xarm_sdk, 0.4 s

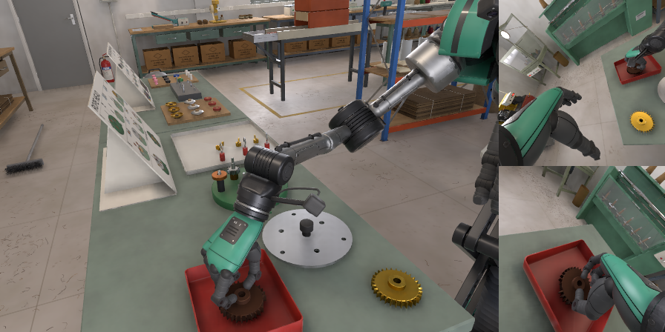R 666 -259 18, 1 0 -100, 99 13 1, 12, tips 17 27 108, 20 64 108, 6 45 63, -10 43 56, -22 42 51. L 461 1 264, 0 0 -100, -100 0 0, 96, tips 15 12 123, 21 -106 124, 4 -106 125, -13 -107 122, -28 -104 102. Camera 891 87 468, -54 -71 -46, -77 63 -6
right.set_servo_cartesian([665.7, -259.5, 18.3, 179.5, -0.2, 97.4])
right.set_gripper_position(104)
right.move_thumb(17.4, 27.5, 107.8)
right.move_index(19.6, 63.8, 108.4)
right.move_middle(6.1, 44.5, 63.2)
right.move_ring(-10.1, 42.9, 56.0)
right.move_little(-21.7, 41.6, 50.8)
left.set_servo_cartesian([460.8, 0.9, 263.6, 180.0, 0.0, -90.0])
left.set_gripper_position(850)
left.move_thumb(15.1, 12.0, 123.1)
left.move_index(21.1, -105.7, 124.2)
left.move_middle(4.0, -106.2, 125.3)
left.move_ring(-12.5, -106.8, 121.6)
left.move_little(-28.1, -104.4, 102.2)

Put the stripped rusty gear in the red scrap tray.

right.set_servo_cartesian([664.5, -259.7, 12.6, 179.6, -0.1, 97.4])
right.set_gripper_position(107)
right.move_thumb(17.3, 26.1, 107.5)
right.move_index(19.6, 64.5, 108.3)
right.move_middle(6.1, 44.5, 63.1)
right.move_ring(-10.2, 43.1, 55.8)
right.move_little(-21.1, 40.7, 51.5)
left.set_servo_cartesian([460.6, 0.9, 263.6, 180.0, 0.0, -90.0])
